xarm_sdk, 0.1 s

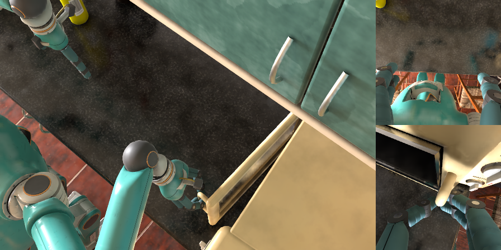R 324 -523 1089, 19 -47 -86, -92 -39 1, 0, tips 0 -9 144, 12 7 146, -12 10 147. L 367 -61 1199, 0 0 -100, 0 -100 0, 126, tips 0 75 145, 12 -74 147, -12 -74 147. Camera 176 -705 2169, 23 28 -93, 64 -76 -7
right.set_servo_cartesian([324.4, -523.4, 1089.4, 179.2, -30.2, -66.8])
right.set_gripper_position(0)
right.move_thumb(0.0, -8.5, 144.2)
right.move_index(11.5, 6.7, 146.3)
right.move_middle(-11.5, 10.4, 146.5)
left.set_servo_cartesian([367.3, -60.5, 1198.7, -180.0, 0.0, 0.0])
left.set_gripper_position(850)
left.move_thumb(0.0, 75.1, 145.4)
left.move_index(11.5, -74.1, 146.5)
left.move_middle(-11.5, -74.1, 146.5)

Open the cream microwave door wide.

right.set_servo_cartesian([329.2, -496.2, 1090.4, 179.5, -30.4, -66.7])
right.move_thumb(0.0, 14.5, 130.2)
right.move_index(11.5, -11.3, 136.3)
right.move_middle(-11.5, -10.6, 135.5)
left.set_servo_cartesian([366.9, -60.2, 1198.8, -180.0, 0.0, 0.0])
